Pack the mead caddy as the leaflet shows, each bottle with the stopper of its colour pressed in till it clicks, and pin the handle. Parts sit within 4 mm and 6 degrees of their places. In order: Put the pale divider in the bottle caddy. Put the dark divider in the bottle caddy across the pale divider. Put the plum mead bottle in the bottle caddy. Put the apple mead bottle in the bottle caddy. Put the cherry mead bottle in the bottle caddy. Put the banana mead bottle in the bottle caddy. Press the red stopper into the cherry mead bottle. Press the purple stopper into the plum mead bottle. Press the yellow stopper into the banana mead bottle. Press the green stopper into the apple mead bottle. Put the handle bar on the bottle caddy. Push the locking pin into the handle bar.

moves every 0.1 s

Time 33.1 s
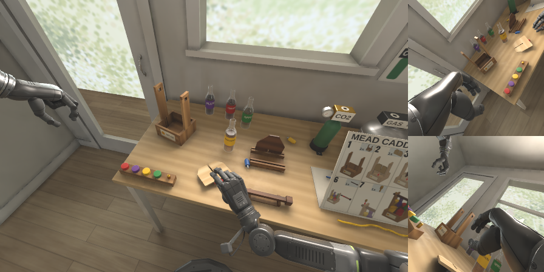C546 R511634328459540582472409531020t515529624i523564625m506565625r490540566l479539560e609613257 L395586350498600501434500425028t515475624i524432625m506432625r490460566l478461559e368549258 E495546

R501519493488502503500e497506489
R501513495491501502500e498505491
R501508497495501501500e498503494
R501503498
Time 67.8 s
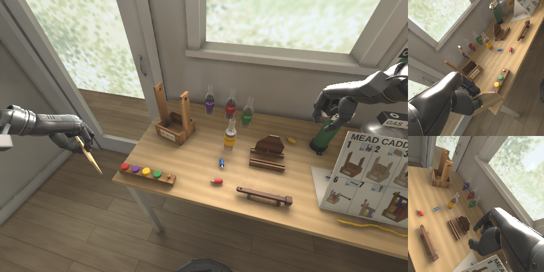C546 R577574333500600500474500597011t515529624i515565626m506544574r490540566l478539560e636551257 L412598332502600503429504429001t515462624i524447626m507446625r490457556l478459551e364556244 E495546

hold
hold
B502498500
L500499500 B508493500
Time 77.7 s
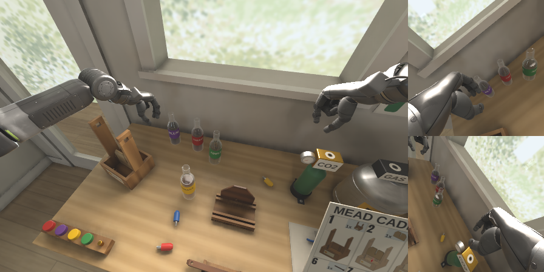C546 R577574332500600500474500597011t515529624i515565626m506544574r490540566l478539560e636551256 L455604374514599498458504409024t515472624i524434626m506434625r490459565l479460559e389561290 E495546

L553493488497497493500e516498514
L553497483497497493500e515501512
L553499481497496492500e516504512
L552499481497496492500e518503513
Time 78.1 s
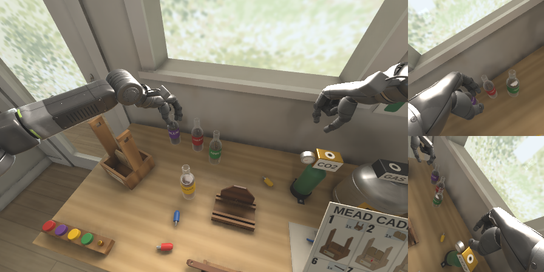C546 R577574333500600500474500597011t515529624i515565626m506544574r490540566l478539560e636551256 L477603368524597494463504407024t515472624i524434626m506434625r490459565l479460559e395560295 E495546

L552500481497497492500e519503513
L552499480497497492500
L551500479496497492500
L550502476496497493500
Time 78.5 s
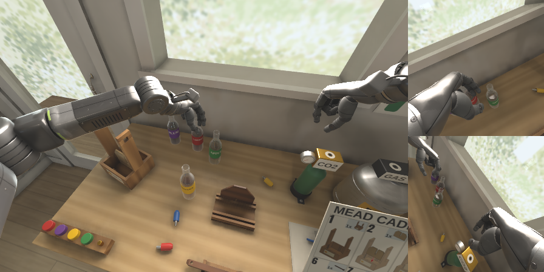C546 R577574332500600500474500597011t515529624i515565626m506544574r490540566l478539560e635551256 L499603360534593490467502406024t515472624i524434626m506434625r490459565l479460559e404562301 E495546

L547505471497497493500
L543508466497497493500
L536512460497497494500
L530515455498498495500e513517502
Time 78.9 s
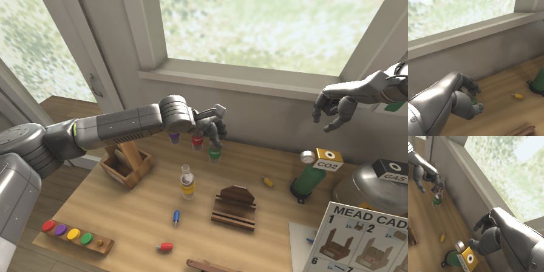C546 R576574332500600500474500597011t515529624i515565626m506544574r490540566l478539560e635551256 L514607348542590488471501404024t515472624i524434626m506434625r490459565l479460559e411568303 E495546

L524518452498498496500e509520499
L520520450498498496500e508524497
L516522452e509527496
L514525457499499498500e510527495
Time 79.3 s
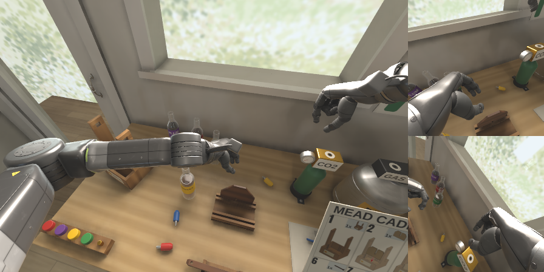C546 R576574332500600500474500597011t515529624i515565626m506544574r490540566l478539560e635551257 L524616326547588488474501404024t515472624i524434626m506434625r490459565l479460559e415577303 E495546

L510525468499500498500
L505522483
L501516494
hold
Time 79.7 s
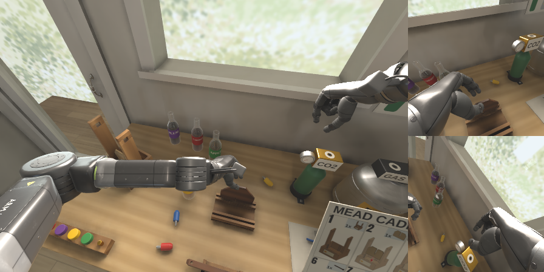C546 R576574332500600500474500597011t515529624i515565626m506544574r490540566l478539560e635551257 L527624320548587487474500404024t515472624i524434626m506434625r490459565l479460559e417586300 E495546

hold
hold
L499499499
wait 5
L498499499
hold
hold
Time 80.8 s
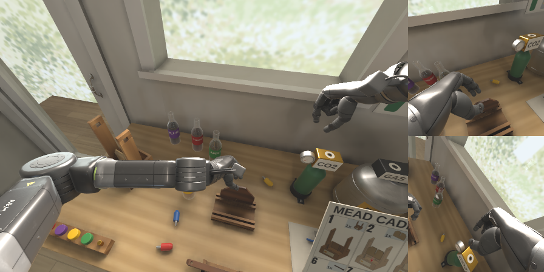C546 R576574332500600500474500597011t515529624i515565626m506544574r490540566l478539560e635551257 L526624320548587487474500404024t515472624i524434626m506434625r490459565l479460559e417586300 E495546

hold
L500510499
L501520499499501500500t500498500i500502500m500503500
L501523498t500495499i500504499m500502499
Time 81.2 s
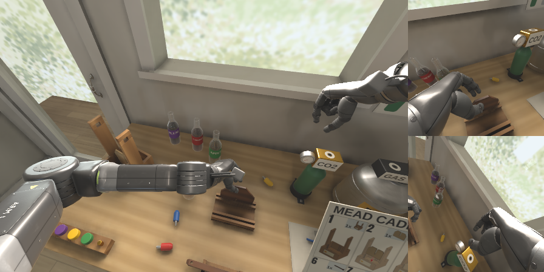C546 R576574332500600500474500597011t515529624i515565626m506544574r490540566l478539560e635551257 L527629319548587486473499404023t515472625i524434626m506434625r490459565l479460559e417588299 E495546

L500517500t500498500i500502500m500502500
L499510499
Li500499500
hold
Lt500497500i500505500m500503500
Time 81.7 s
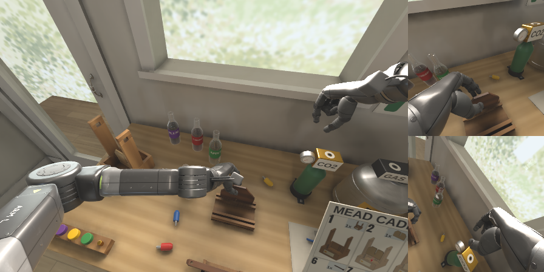C546 R576574332500600500474500597011t515529624i515565626m506544574r490540566l478539560e635551257 L527633319548587486473499404019t515470625i524436626m506436625r490459565l479460559e417591298 E495546

Lt500495500m500505500
Lt500495500i500506500m500505500
Lt500495500i500507500m500505500
Lt500495500i500507500m500505500
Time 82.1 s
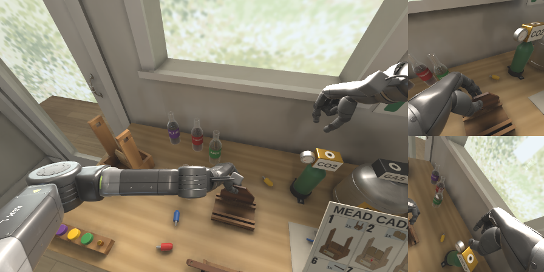C546 R576574332500600500474500597011t515529624i515565626m506544574r490540566l478539560e635551257 L527633319548587486473499404007t515465625i524443626m506442626r490459565l479460559e417591298 E495546

Lt500495500i500507499m500506500
Lt500500499i500503499m500506500
Lt500496499i499504499m500501499
Lt501490497i498505498m500501498r500500499l500500498
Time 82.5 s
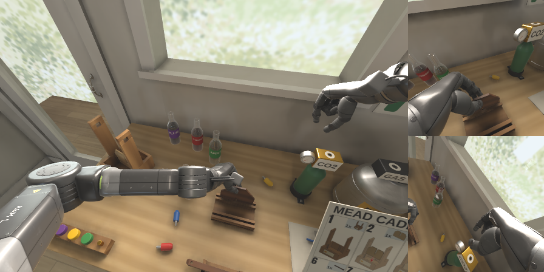C546 R576574332500600500474500597011t515529624i515565626m506544574r490540566l478539560e635551257 L527633319548587486473499404003t515465625i524447626m506447626r490459565l479460559e417591298 E495546

Lt501486496i498506498m500502498r500500497
Lt501488496m500503498l501500497
Li498507497m499504498r500500497
L499491499r500500497l501500498e500493504
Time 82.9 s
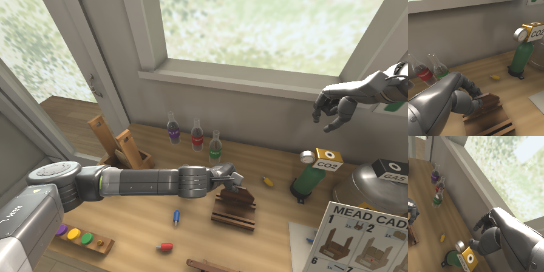C546 R576574332500600500474500597011t515529624i515565626m506544574r490540566l478539560e635551257 L527633319548587486473499404001t515462624i524447626m506446625r490459562l479460556e417591297 E495546

L499476500l500500498e500485508
L495462501501499499500i499507498r500500497l500500498e497479509
L488454502500496500500e492474509
L480450503500494500500m500504498r500499497l500499498
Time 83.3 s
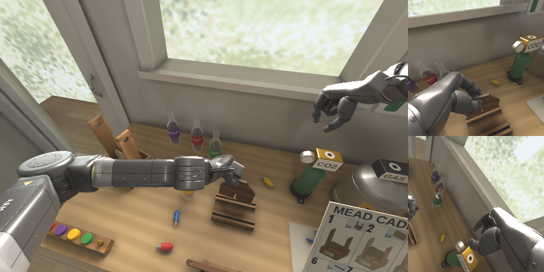C546 R576574332500600500474500597011t515529624i515565626m506544574r490540566l478539560e635551257 L525621320549586487475500403001t515462624i524447626m506446625r490459559l479460554e415584300 E495546

L473448504500492500500
L470448504500491500500
L470448505500491500500r499499499l500499498e482468501
L470448505500491500500e484464500
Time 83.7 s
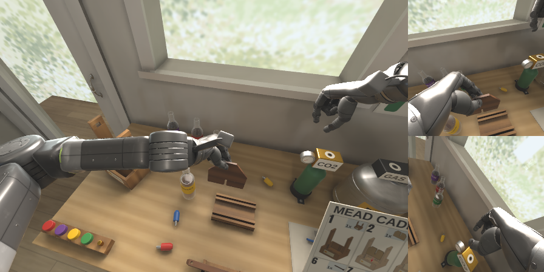C546 R576574332500600500474500597011t515529624i515565626m506544574r490540566l478539560e635551257 L514600322550586493487500401001t515462624i524448626m506446625r490458557l479459552e408572301 E495546

L470448505500491500500
L469448505500490500500r500499499
L468449505499490500500
L465452506499489500500
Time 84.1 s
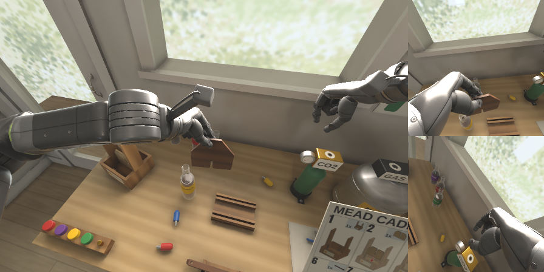C546 R576574332500600500474500597011t515529624i515565626m506544574r490540566l478539560e635551257 L503582324550586500499500400001t515462624i524448626m506446625r490457556l478459551e401559299 E495546

L460457506500487500500
Re501500500 L454463507500485500500e475475482
L449471508500484500500
L445480509500483500500
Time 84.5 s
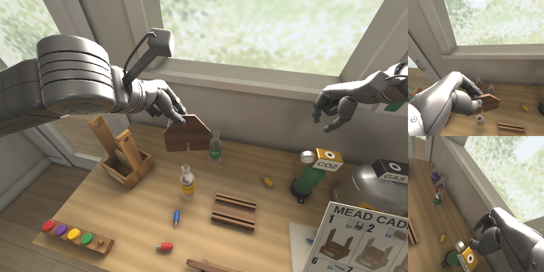C546 R577574332500600500474500597011t515529624i515565626m506544574r490540566l478539560e635551257 L484564328550586510521500402001t515462624i524448626m506446625r490457556l478459551e391550292 E495546

L443489510500482501500
L443495510500481501500
L442498510500481500500
L441499510500481500500e475502468
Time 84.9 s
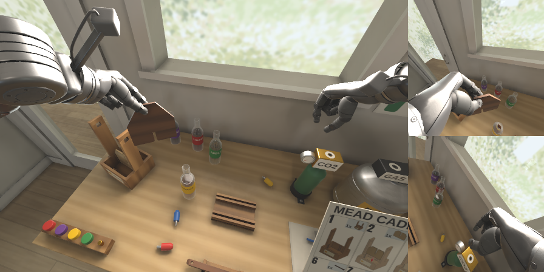C546 R577574333500600500474500597011t515529624i515565626m506544574r490540566l478539560e636551257 L464561332545586521543500410001t515462624i524448626m506446625r490457556l478458551e380550281 E495546

L441500510500481500500e478501468
L443500510500481500500e482500471
L443500510500481501500e486502475
L443499510500481501500e487502476
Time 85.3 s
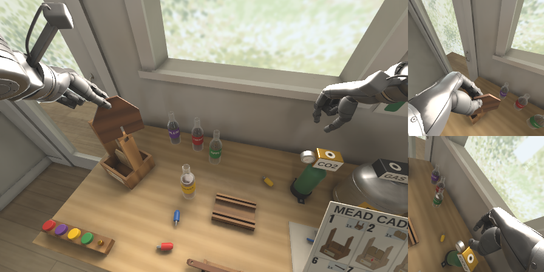C546 R577574333500600500474500597011t515529624i515565626m506544574r490540566l478539560e636551257 L437561338537586534568500426001t515462624i524448626m506446625r490457556l478458551e372550268 E495546

L444503510500481500500e489503477
L448513510500482500500e489505478
L456528508500485500500
L469542506500490501500
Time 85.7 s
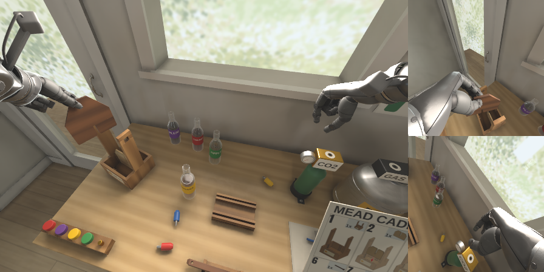C546 R577574333500600500474500597011t515529624i515565626m506544574r490540566l478539560e636551257 L416567342528586542583499445001t515462624i524448626m506446625r490457556l478459551e368553259 E495546

L484552503500494501500t503489496i498507497
L496556501
L501557502
L506553509
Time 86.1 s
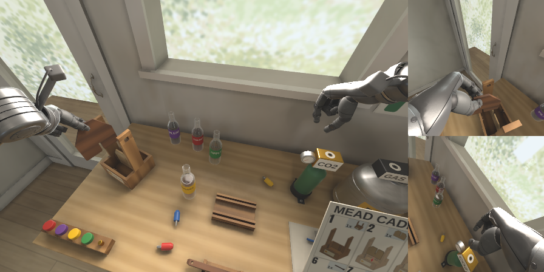C546 R577574333500600500474500597011t515529624i515565626m506544574r490540566l478539560e636551257 L412589343525587543586500449001t515462624i524448626m506446625r490457556l478458551e366560254 E495546

L513544520e508514520
L516533525e512514527
L514519523e511510524
L509509515
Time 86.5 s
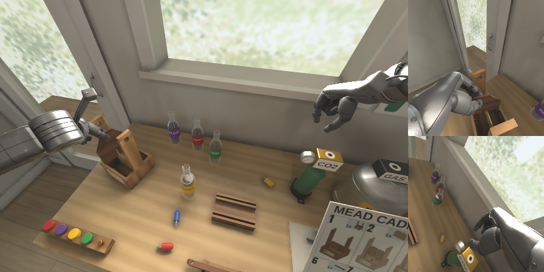C546 R577574333500600500474500597011t515529624i515565626m506544574r490540566l478539560e636551256 L417604352526587543586500449001t515462624i524448626m506446625r490457556l478459551e370565263 E495546

L503502506
hold
L499499499
hold
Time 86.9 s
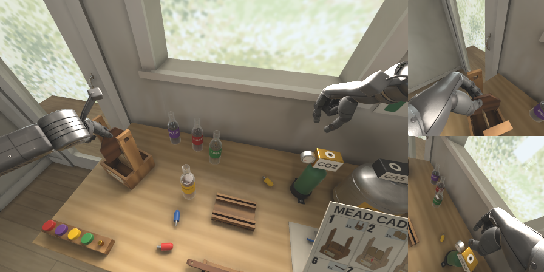C546 R577574333500600500474500597011t515529624i515565626m506544574r490540566l478539560e636551257 L418605353525587543586500449001t515462624i524448626m506446625r490457556l478459551e371566265 E495546

L500499500
hold
hold
hold
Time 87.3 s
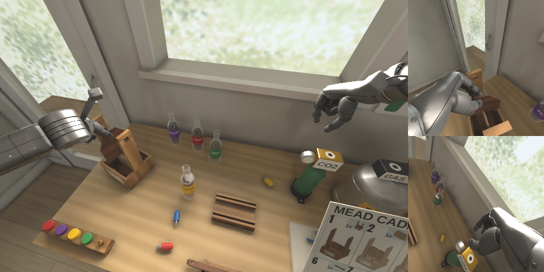C546 R577574333500600500474500597011t515529624i515565626m506544574r490540566l478539560e636551257 L418605353525587543586500449001t515462624i524448626m506446625r490457556l478459551e371566265 E495546

L500503501501495500500
L500508502501490500500
L501513502501491500500
L500515501
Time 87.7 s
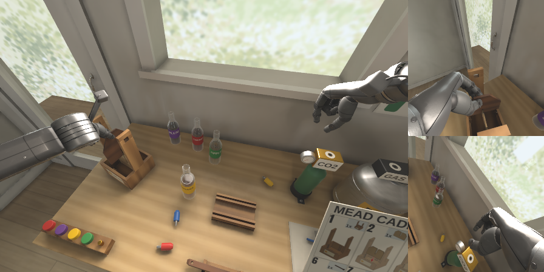C546 R577574333500600500474500597011t515529624i515565626m506544574r490540566l478539560e636551257 L418608354521586546591501458001t515462624i524448626m506446625r490457556l478458551e373568268 E495546

L500517499
L499517499
L499517499
L499514500
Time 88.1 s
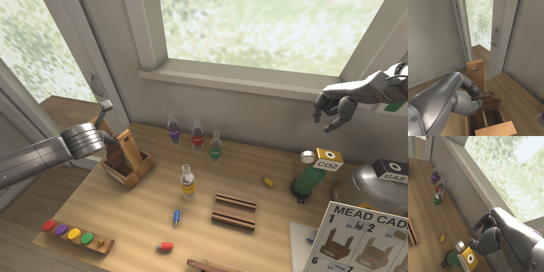C546 R577574333500600500474500597011t515529624i515565626m506544574r490540566l478539560e636551257 L418615354521586546591501458001t515462624i524448626m506446625r490457556l478459551e374571268 E495546

L500511499
L500508500
L500505500
hold
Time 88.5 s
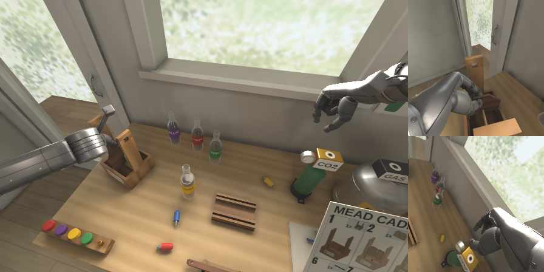C546 R577574333500600500474500597011t515529624i515565626m506544574r490540566l478539560e636551257 L418619354521586546591501458001t515462624i524448626m506446625r490457556l478458551e374573267 E495546

hold
L500499499
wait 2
L500505500
L500512500
